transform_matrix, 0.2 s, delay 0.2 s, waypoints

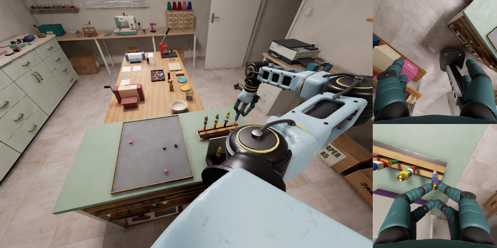R 169 -670 158, -3 1 -100, -41 -91 0, 7, tips 18 -11 130, 19 12 131, -19 6 128, -19 -6 128. L 402 317 359, 0 0 -100, 0 -100 0, 112, tips 19 66 131, 19 -66 131, -19 -66 131, -19 66 131. Base. Head -54 46. Camera 98 -67 619, 40 -57 -72, -81 -58 0
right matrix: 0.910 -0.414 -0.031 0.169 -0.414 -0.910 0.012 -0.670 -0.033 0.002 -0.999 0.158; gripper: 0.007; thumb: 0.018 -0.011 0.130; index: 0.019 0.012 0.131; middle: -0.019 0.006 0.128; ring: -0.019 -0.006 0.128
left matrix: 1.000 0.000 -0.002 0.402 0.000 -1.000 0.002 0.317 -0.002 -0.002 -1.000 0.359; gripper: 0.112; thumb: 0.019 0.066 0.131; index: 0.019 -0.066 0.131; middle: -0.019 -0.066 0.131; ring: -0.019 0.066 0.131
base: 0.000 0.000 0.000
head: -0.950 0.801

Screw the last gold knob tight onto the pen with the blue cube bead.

right matrix: 0.101 -0.995 -0.003 0.184 -0.994 -0.101 0.034 -0.659 -0.034 0.000 -0.999 0.158; gripper: 0.000; thumb: 0.018 -0.004 0.127; index: 0.019 -0.001 0.125; middle: -0.019 -0.001 0.125; ring: -0.019 0.000 0.125
left matrix: 1.000 0.000 -0.002 0.403 0.000 -1.000 0.000 0.319 -0.002 0.000 -1.000 0.359
base: 0.000 0.000 0.001
